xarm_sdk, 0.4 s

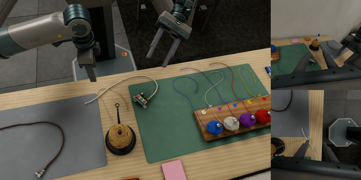R 504 -67 906, 0 0 -100, -98 17 0, 60. L 568 178 995, 66 -63 -41, -50 -78 39, 60. Base. Camera 941 -34 1519, -45 16 -88, 27 96 4
right.set_servo_cartesian([504.5, -67.4, 905.8, -179.7, 0.1, -100.0])
right.set_gripper_position(399)
left.set_servo_cartesian([568.5, 178.1, 994.6, 136.6, -55.9, 5.3])
left.set_gripper_position(396)
base.move(0.0, 0.0, 0.0)

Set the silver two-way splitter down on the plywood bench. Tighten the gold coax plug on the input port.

right.set_servo_cartesian([487.0, -90.1, 941.6, -180.1, -0.3, -100.1])
left.set_servo_cartesian([568.5, 177.9, 994.7, 136.6, -55.8, 5.3])
base.move(0.1, 0.1, 0.0)
